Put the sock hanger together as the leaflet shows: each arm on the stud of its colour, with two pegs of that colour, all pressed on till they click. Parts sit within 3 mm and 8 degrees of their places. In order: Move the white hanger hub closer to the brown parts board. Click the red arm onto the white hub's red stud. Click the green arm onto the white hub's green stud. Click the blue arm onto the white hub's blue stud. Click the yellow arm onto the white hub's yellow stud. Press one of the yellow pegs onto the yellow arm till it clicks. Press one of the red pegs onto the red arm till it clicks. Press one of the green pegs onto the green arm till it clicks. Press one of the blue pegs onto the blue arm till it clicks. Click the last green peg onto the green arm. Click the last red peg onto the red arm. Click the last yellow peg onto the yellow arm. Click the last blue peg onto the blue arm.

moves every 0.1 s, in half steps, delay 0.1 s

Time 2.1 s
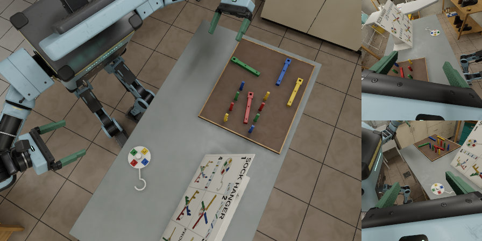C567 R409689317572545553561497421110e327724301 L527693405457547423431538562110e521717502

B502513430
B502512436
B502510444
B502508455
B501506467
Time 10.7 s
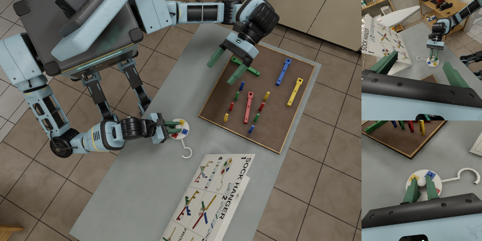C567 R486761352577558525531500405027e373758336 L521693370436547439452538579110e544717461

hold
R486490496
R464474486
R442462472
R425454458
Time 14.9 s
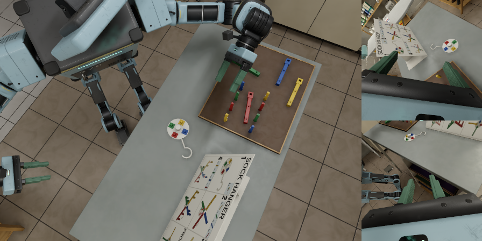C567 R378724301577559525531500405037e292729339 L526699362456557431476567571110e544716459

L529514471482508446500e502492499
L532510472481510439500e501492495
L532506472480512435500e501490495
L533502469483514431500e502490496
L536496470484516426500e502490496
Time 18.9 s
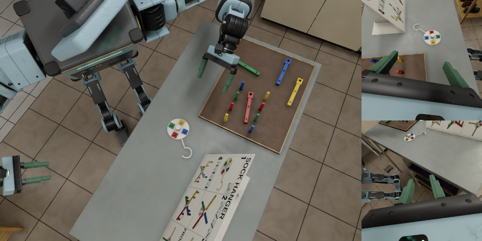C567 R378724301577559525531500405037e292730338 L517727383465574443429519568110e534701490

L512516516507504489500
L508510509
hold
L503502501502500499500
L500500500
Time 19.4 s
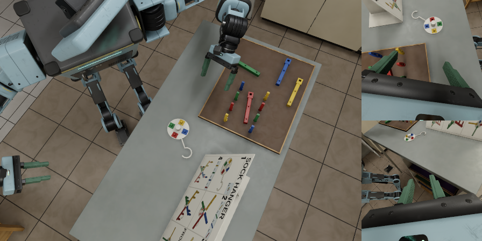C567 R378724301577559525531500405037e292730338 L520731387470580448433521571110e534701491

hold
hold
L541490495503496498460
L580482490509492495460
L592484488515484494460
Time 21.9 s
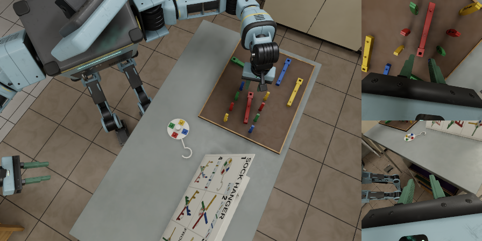C567 R378725301577559525531500405037e292729339 L561746388500600500403500526035e545699462

L503576505
L500558500
L500538500
L500520500
hold
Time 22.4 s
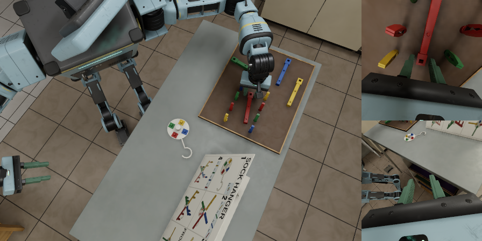C567 R378724301577559525531500405037e292729338 L561762389500600500404500526035e544703464

hold
hold
L500498500500500500465
hold
hold
hold
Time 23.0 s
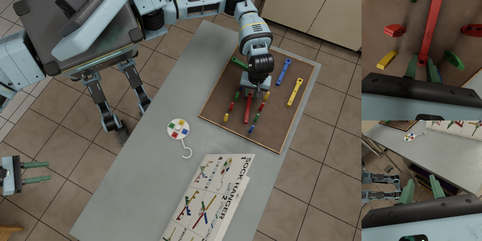C567 R378724301577559525531500405037e292729338 L561762389500600500404500526022e544703464

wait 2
L500488500
L500466500
L495440496
L485418490500502500500
L470408476
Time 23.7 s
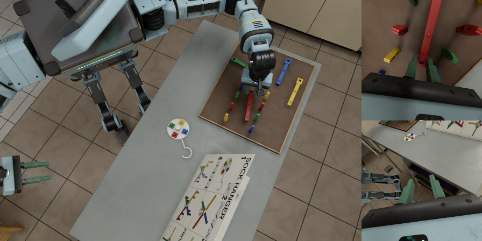C567 R378724301577559525531500405037e292729338 L561755389500600500404500526021e544702464

Re500500500 L454414462501504502500e506478459
L438434450501506502500
L423456441500508500500
L414478437500508500500
L410494437501508502500
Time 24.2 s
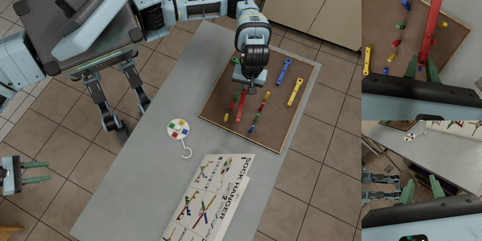C567 R378724301577559525531500405037e292729338 L547735377500600500405500531021e546697452

L407504441499508503500e498492437
L406512446498506501500
L403518450498506501500
L403522453500508500500
L402524455500508500500
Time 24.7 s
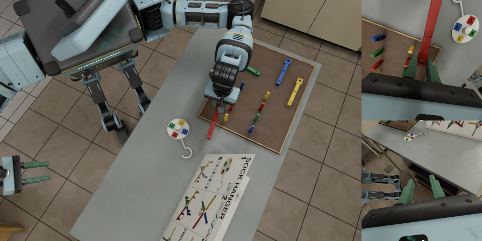C567 R378724301577559525531500405037e292729338 L522736361500600500407500537021e545696433

L401524458501506502500e480498430
L402528463499506503500
L403532464498506501500
L406542467500506500500
L416550471500506500500
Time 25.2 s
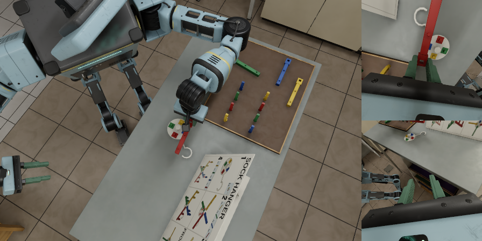C567 R378725301577559525531500405037e292729339 L493745349500600500410500544021e537698409

L437554479
L465550488
L487536494
L497516499
hold
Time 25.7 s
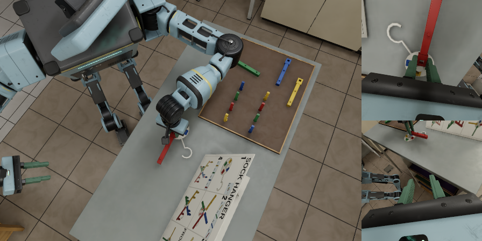C567 R378724301577559525531500405037e292729339 L481757345500600500411500546021e533704402

hold
hold
L503504505498502501500
L503510510497504502500
L501514509498504504500
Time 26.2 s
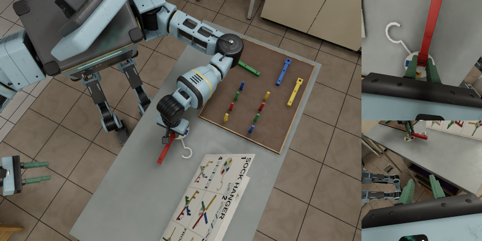C567 R378724301577559525531500405037e292729339 L482758346500600499411500546021e533704402

L501516506
L501518502500502500500
L500518500
L500516500
L500516500
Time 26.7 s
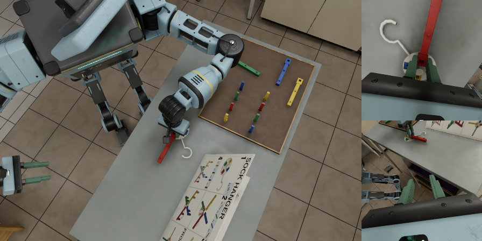C567 R378724301577559525531500405037e292729339 L482762347499600498412500548021e534707404

L500516500
L500518500
L500524500e501506502
L500530500e501508502
hold
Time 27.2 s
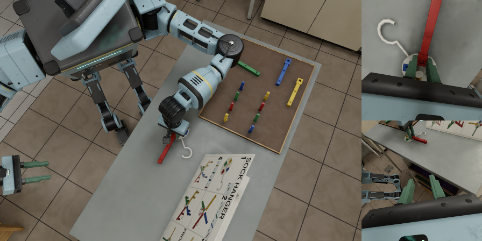C567 R378724301577559525531500405037e292729339 L482764347499600498412500548021e534707404

hold
L503516501
L503504501
L501498502
L500492500500500500500
L500492500
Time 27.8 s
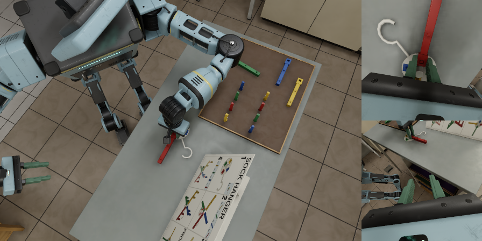C567 R378724301577559525531500405037e292730338 L482763347499600498412500548021e535707405

hold
hold
L500504500
L500508500
hold
L500502500
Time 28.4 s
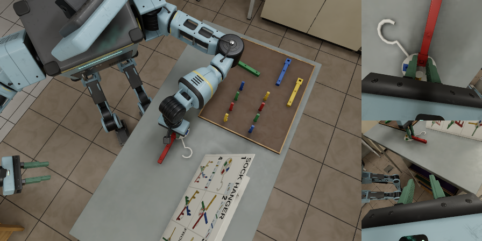C567 R378724301577559525531500405037e292729338 L482764347499600498412500548021e534707405

hold
hold
L500502500500500500514
hold
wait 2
L502484503500498500500
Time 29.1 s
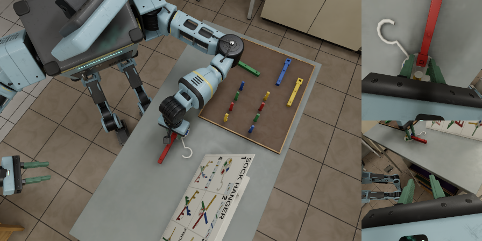C567 R378724301577559525531500405037e292729338 L482764347499600498412500548035e534707405

L508456509500496500500
L525442523500488500500
L550444542501478502500
L569454559501470502500
L576466567500466500500e535476591
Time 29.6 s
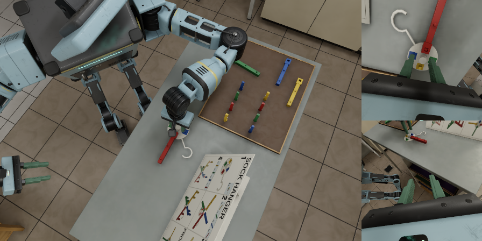C567 R378725301577558525531500405037e292729338 L488753352499600498408500539035e538703412

L577474568502464499500
L576478571503464501500
L573484573501464502500
L573486573500464500500
L570488575503464501500
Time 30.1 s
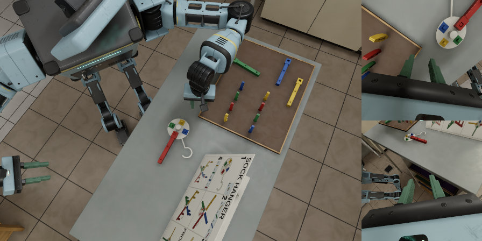C567 R378725301577558525531500405037e292729339 L508746371499600498400500506035e546699439

L568490576503464501500
L566492577502464499500
L561490580500464500500
L557492582501464502500
L556494583503464501500
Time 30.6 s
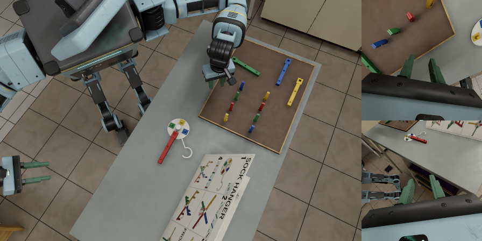C567 R378724301577558525531500405037e292729339 L526743393500600498404500472035e543699468

L554496584502464499500e467506586
L551498584500464500500e461510583
L549500587501464502500e456510579
L547504588501464502500
L545516585502466499500
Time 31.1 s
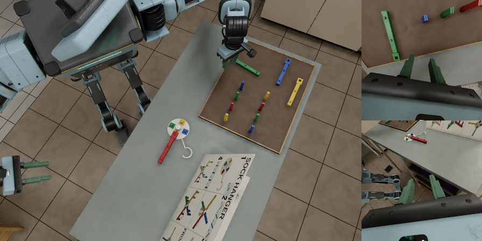C567 R378724301577558525531500405037e292730338 L541742419500600499422499438035e530701497

L542530580502468499500
L532540562500476500500
L517542534500486500500e478506522
L505534513
L501516502
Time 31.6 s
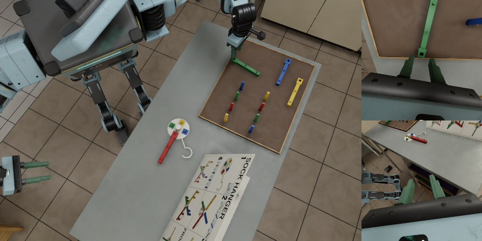C567 R378724301577559525531500405037e292729338 L548750435500600499437499422035e521701507

hold
hold
hold
L498524497
L496548493
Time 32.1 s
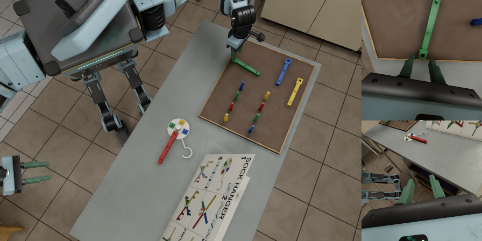C567 R378724301577559525531500405037e292729339 L548752435500600499437500422035e521702507

L496548493
L498534497
L500518500
L501506502
hold
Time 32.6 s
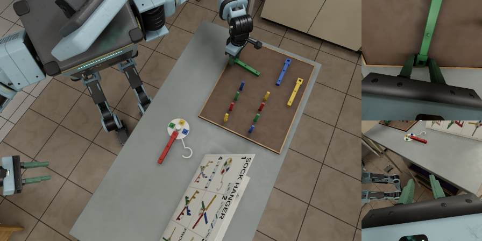C567 R378724301577559525531500405037e292729339 L548762434500600500437500422035e521701506

L500500500
L500500500500498500465
hold
hold
hold
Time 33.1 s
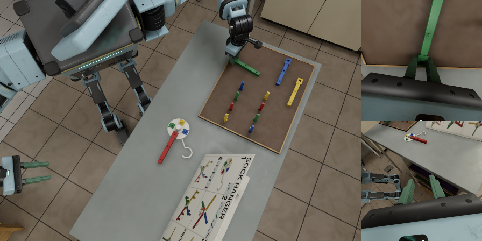C567 R378724301577559525531500405037e292729339 L548762434500600500438500422022e521701506

L499496498
L499476498500502500500e500508500
L497454495500506500500e502508496
L489434485500516500500e511502487
L482426473502528499500e520500479
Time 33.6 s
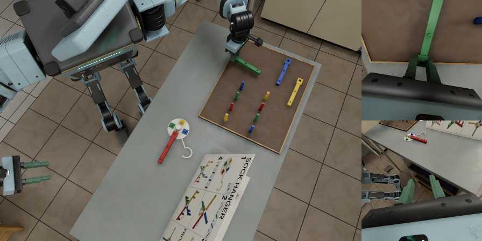C567 R378724301577559525531500405037e292729338 L547753433500600499433500426021e522702506

L479440464502534499500
L477458460500536500500
L477470460500538500500
L475478461500538500500
L475484461500538500500
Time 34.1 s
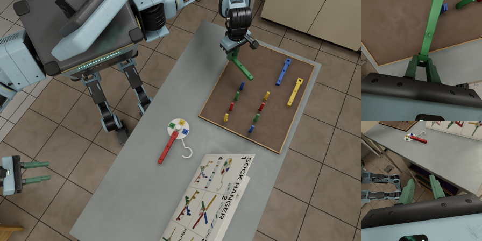C567 R378724301577559525531500405037e292729338 L541742423500600500413500450021e528701499

L476486463500538500500
L475490461500538500500
L475492461499536498500
L473494462499536498500
L474494464500538500500
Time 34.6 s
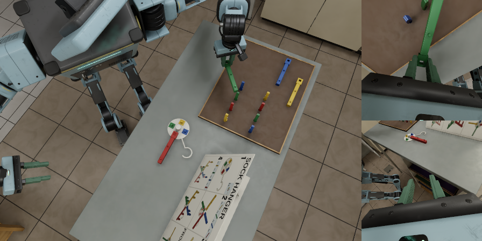C567 R378724301577559525531500405037e292729339 L535739413500600500401500484021e535700489

L474496464500538500500
L473498462500538500500
L472498463499538498500
L470500464499538498500
L470500464500538500500
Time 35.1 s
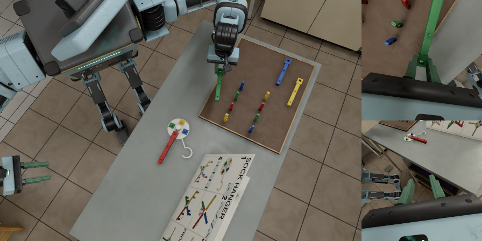C567 R378724301577559525531500405037e292729339 L528738403500600500402500520021e540699478

L470502464500538500500
L470502464500536500500
L468502465499536498500
L469504467499538498500e511494456
L467504468500538500500e509492456
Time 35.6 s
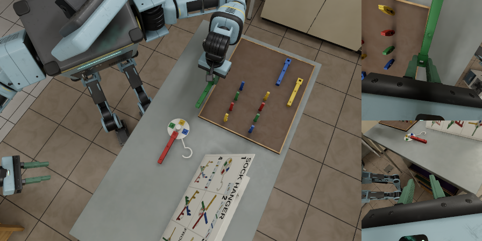C567 R378724301577559525531500405037e292729339 L520738393500600500416500554021e544699465

L466502466500538500500e507496452
L466504466500538500500e506498450
L465504467500538500500e504496451
L463504468499538498500
L463506468497536499500
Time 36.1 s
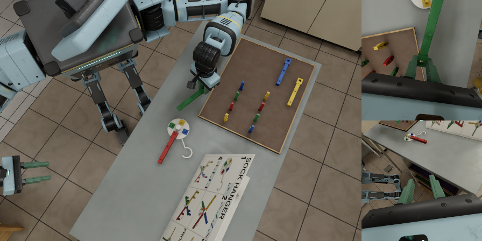C567 R378724301577559525531500405037e292730338 L509740383500600500444500583021e546697449

L463506468500536500500
L464506470500538500500
L463506468499538498500
L463508468499538498500
L461508469500538500500
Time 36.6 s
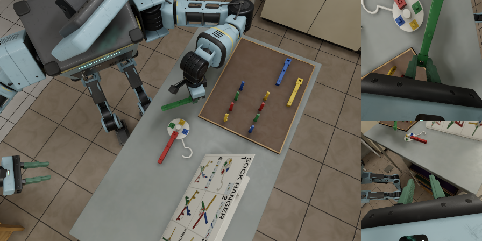C567 R378724301577559525531500405037e292730338 L500741375500600500473500596021e546698438

L461510472500538500500
L461510472500536500500e487496450
L460512470500536500500
L460512470497538499500
L460516470499538498500
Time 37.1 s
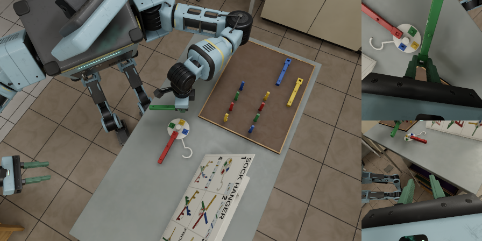C567 R378724301577559525531500405037e292729338 L490744366500600500509500600021e543698423

L460520470500538500500
L460526470500538500500
L462532474499536498500
L473540481499526498500
L484542489498514501500
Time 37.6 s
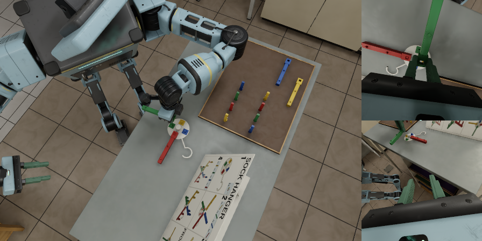C567 R378725301577559525531500405037e292729338 L479753358500600500545500590021e537703408

L494528497
L497510499500502500500
L500500500
hold
hold
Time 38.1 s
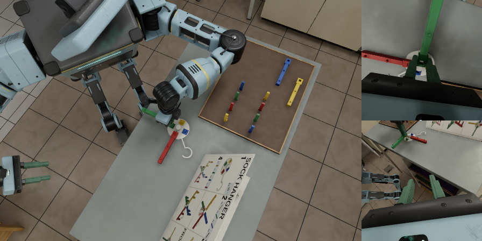C567 R378724301577559525531500405037e292729338 L478756358500600500547500588021e536705408

L503506498501500502500
L505512497
L504520500501500502500
L503524501501502502500
L502522499
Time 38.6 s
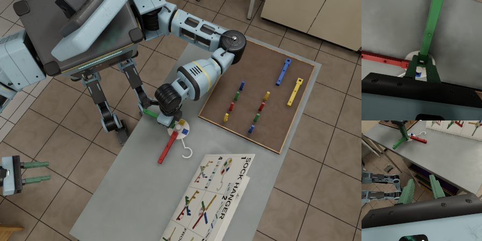C567 R378724301577559525531500405037e292729338 L479760358499600500547500588021e537706408

L502518499
L500516500
L500516500e500500500
L500516500
L500518500
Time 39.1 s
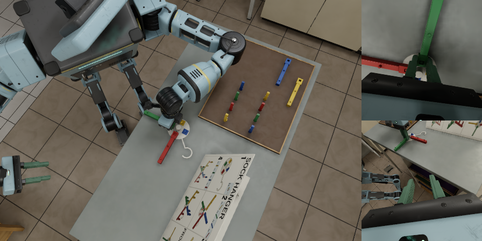C567 R378724301577559525531500405037e292729338 L479764357498600501548500588021e537708409

L502524499
L500528500
L500530500
hold
hold
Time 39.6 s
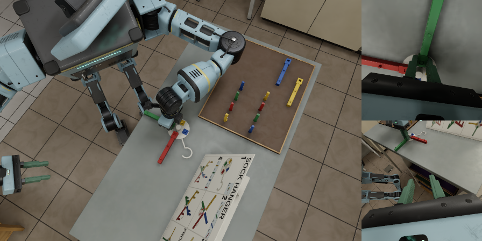C567 R378724301577559525531500405037e292729339 L479764357498600500548501588021e537709409

L500516500
L500502500
L500496500
L500492500
L500492500
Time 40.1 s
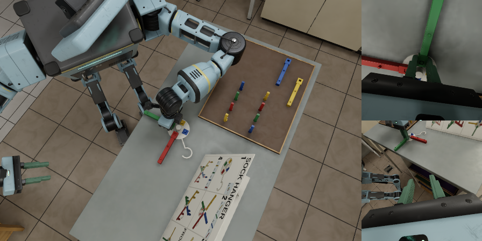C567 R378725301577559525531500405037e292730338 L479764357498600501548500588021e537708408

hold
L500498500
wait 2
L500504500
L500508500
L500506500
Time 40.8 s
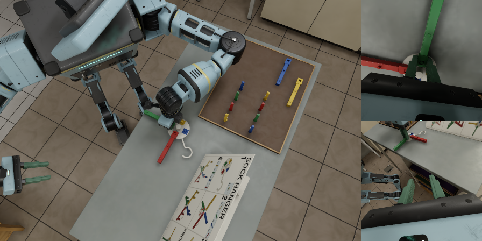C567 R378724301577559525531500405037e292729338 L479764357498600501548500588021e537708409

L500502500
hold
hold
L500502500500500500514
hold
hold
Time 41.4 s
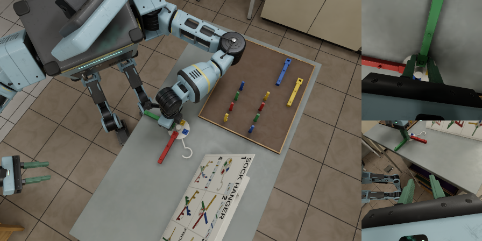C567 R378724301577559525531500405037e292729338 L479764357499600501548500588035e536708408

hold
L503484501
L506456503501498502500
L522434510500492500500
L549430520500484500500
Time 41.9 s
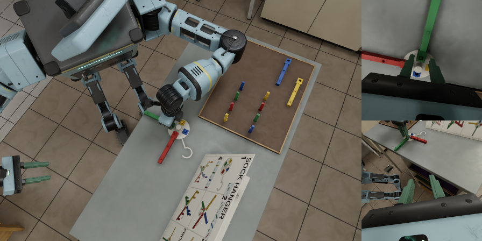C567 R378724301577559525531500405037e292729338 L480758358498600501546500589035e537707409

L573438529500478500500
L587454535500474500500e532476583
L593468536500472500500e528482588
L595476539500472500500e522492589
L598480540500472500500e516494590
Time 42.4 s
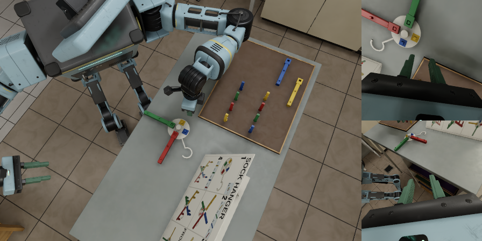C567 R378725301577559525531501405037e292730338 L501745367499600500525500597035e544699428

L598486540500470500500
L599492542502470499500
R500502500500500500500 L598496545502468499500
R500500500 L598494545500468500500
L596496546500470500500
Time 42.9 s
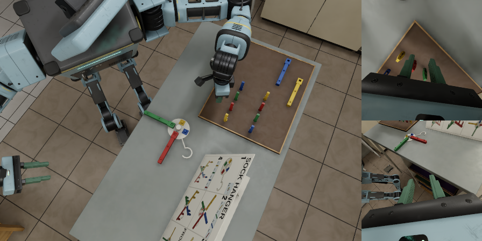C567 R378724301577558525531500405037e292729339 L528742379498600500496500600035e546699451

L596496546499470498500
L596496548501468497500
L595496551502466499500
L593496552500466500500
L593496552500468500500
